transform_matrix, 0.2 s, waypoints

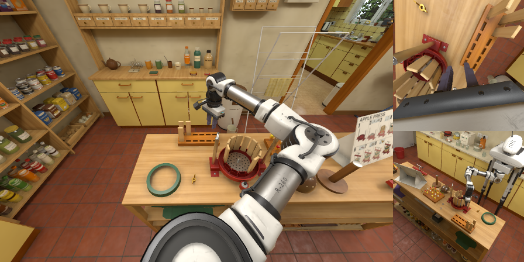R 763 -77 220, -1 1 -100, 81 59 0, 27. Base. Head 0 44. Camera 252 0 667, 72 0 -69, 0 -100 0
matrix: -0.593 0.805 -0.006 0.763 0.805 0.593 0.005 -0.077 0.008 -0.001 -1.000 0.220; gripper: 0.027
base: 0.000 0.000 0.000
head: 0.000 0.768

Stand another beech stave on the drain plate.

matrix: -0.397 0.918 0.004 0.805 0.918 0.397 0.006 -0.030 0.004 0.006 -1.000 0.219
